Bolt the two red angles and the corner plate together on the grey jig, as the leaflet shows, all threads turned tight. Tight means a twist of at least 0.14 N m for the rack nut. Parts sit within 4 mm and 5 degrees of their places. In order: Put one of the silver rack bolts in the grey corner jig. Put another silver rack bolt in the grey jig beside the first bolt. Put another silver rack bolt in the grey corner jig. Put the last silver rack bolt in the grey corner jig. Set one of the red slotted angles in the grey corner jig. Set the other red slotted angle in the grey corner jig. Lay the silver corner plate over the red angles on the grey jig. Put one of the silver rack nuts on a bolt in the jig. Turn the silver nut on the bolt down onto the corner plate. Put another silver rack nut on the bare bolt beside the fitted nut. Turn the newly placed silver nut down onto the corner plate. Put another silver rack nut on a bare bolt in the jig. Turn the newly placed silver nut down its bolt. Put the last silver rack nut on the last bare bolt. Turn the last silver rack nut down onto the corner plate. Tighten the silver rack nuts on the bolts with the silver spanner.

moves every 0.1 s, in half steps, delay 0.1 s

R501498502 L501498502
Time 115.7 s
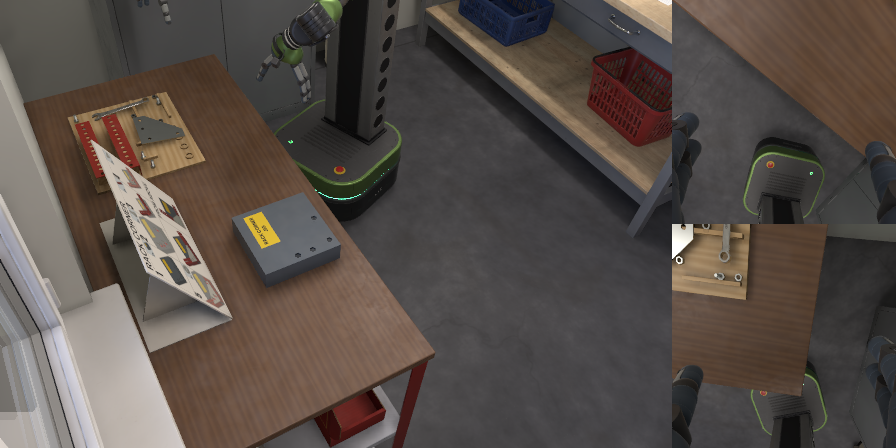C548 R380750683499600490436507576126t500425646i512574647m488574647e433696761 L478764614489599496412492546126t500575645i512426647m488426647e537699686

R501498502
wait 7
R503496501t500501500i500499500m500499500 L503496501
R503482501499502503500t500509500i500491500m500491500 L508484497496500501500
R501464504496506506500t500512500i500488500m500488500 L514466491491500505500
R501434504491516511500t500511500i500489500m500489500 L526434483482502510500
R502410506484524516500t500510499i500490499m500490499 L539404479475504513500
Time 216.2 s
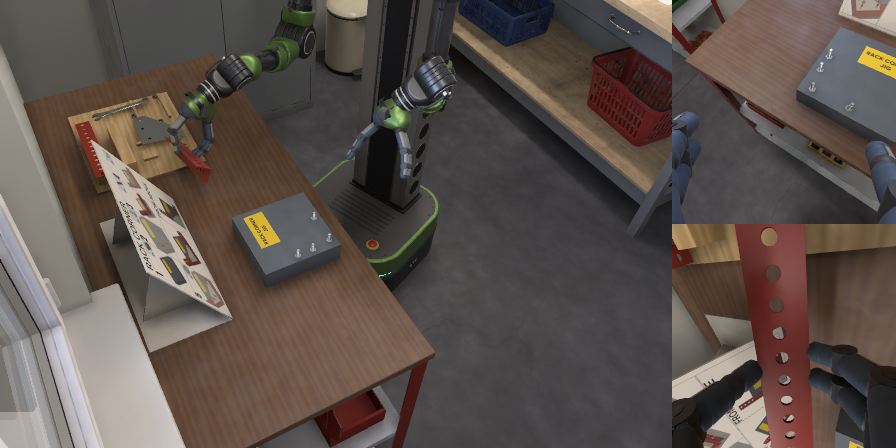C548 R420777559472582450581548533034t500474645i512526647m488526647e488760668 L540752524474577441416512552126t500575645i512426647m488426647e584764611

B485559500
B486556500
B488548500
B491536500
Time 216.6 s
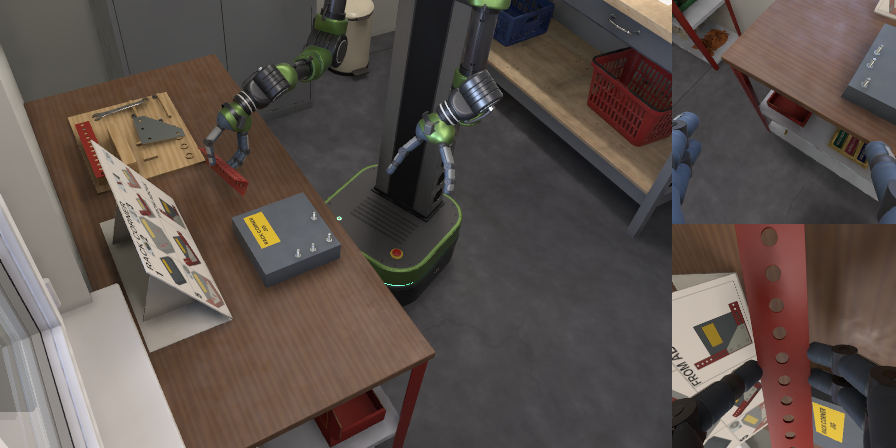C548 R445776547471582450580549534034t500474645i512526647m488526647e510760657 L565753512473577442415510552126t500575645i512426647m488426647e606764601

B495521500
hold
hold
hold
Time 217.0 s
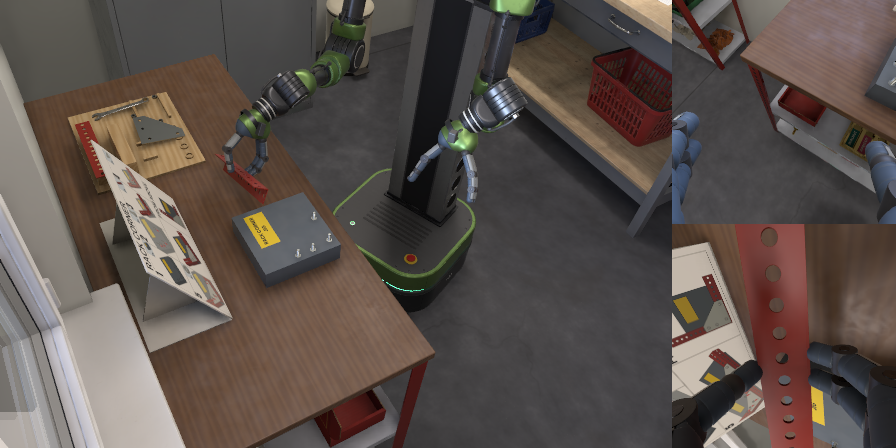C548 R454777543471582450581549533034t500474645i512526647m488526647e520760653 L575753507473577442416510553126t500575645i512426647m488426647e616764596

hold
hold
hold
hold
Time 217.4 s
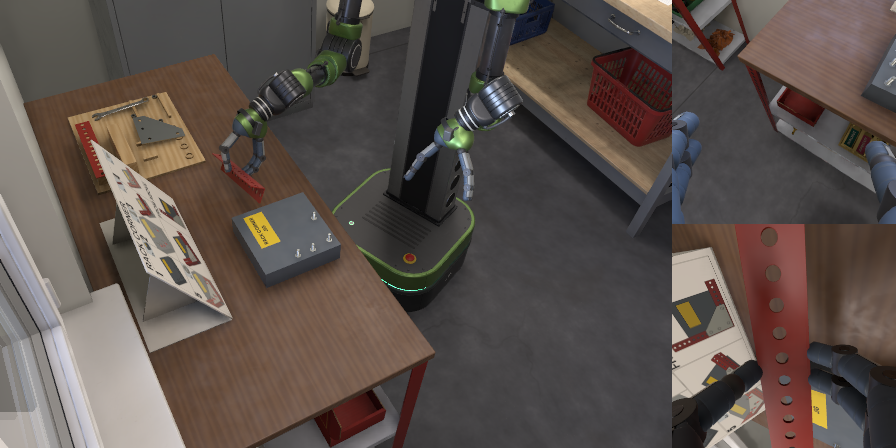C548 R453777544471582450581549533034t500474645i512526647m488526647e520760653 L573753508474577441416511552126t500575645i512426647m488426647e616764596

hold
hold
hold
hold
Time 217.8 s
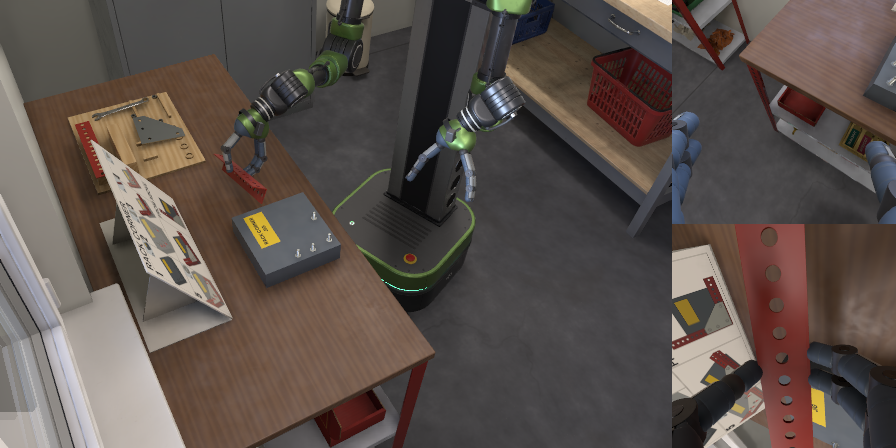C548 R453777543471582450581549533034t500474645i512526647m488526647e520760653 L573753508473577442416511552126t500575645i512426647m488426647e616764596

Rt500517495i500483494m500483494
hold
hold
R513492508502500499500
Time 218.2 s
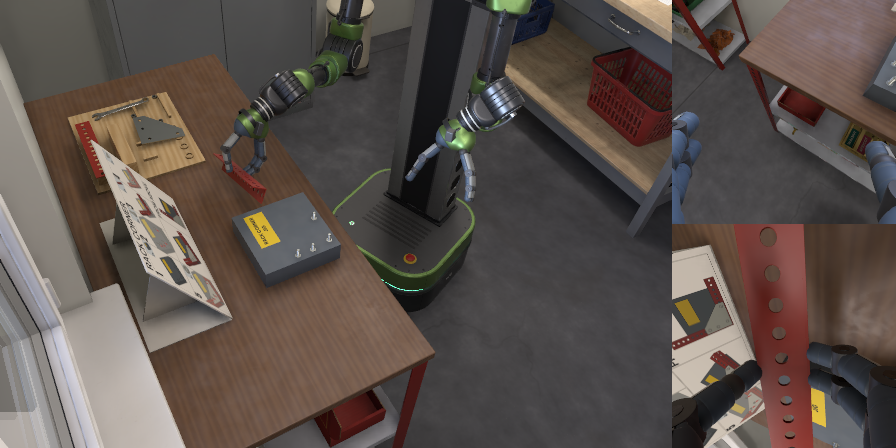C548 R453777543471582450581549533034t500474645i512525646m488525646e520760653 L573753508473577441416511552126t500575645i512426647m488426647e616764596

R530486515503500497500
R563482525510500492500
R594484536516498491500
R619486543519498487500
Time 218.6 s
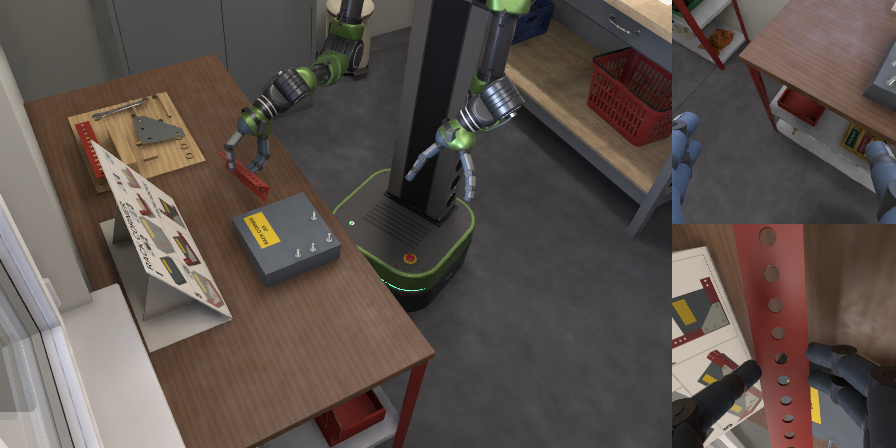C548 R457776545472583452581547534034t500474645i512525646m488525646e521761654 L573753508473577441416511552126t500575645i512426647m488426647e616764596

R633490545522498484500
R638494530523498482500
R638494505525498479500
R625496463529498478500
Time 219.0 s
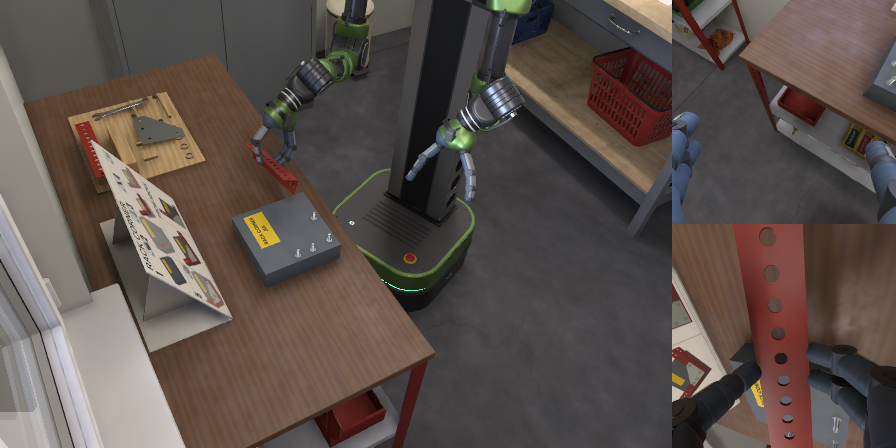C548 R475775551479589460584538539034t500474645i512525646m488525646e526762657 L573753508473577441416511552126t500575645i512426647m488426647e616764596

R608496424532498477500
R582496391539498477500
R562498374542498475500
R545502367543498477500
